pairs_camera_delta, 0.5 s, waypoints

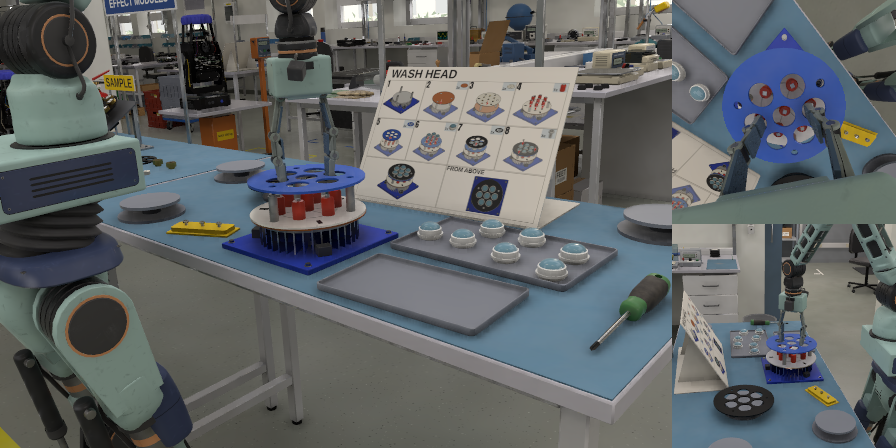R -51 -95 1106, 5 95 30, -96 13 -25, 69. Base. Camera 371, -6 -95 -30

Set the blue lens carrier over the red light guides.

position x=+0 y=+8 z=+4 grip=-5
